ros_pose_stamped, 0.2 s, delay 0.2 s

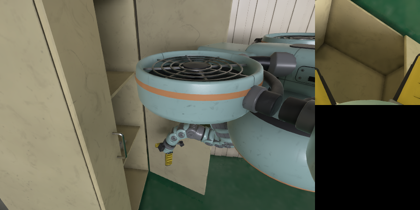R 497 94 476, 33 24 -91, -94 13 -31, 87. Camera -102 519 1195, 73 -50 -47, -58 -81 -4
pose: {position: {x: 0.4974, y: 0.0936, z: 0.4755}, orientation: {x: -0.659, y: 0.722, z: -0.022, w: 0.209}}
gripper: {position: 0.0870}

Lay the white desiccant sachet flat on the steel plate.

pose: {position: {x: 0.4973, y: 0.0935, z: 0.4673}, orientation: {x: -0.660, y: 0.722, z: -0.022, w: 0.209}}
gripper: {position: 0.0871}
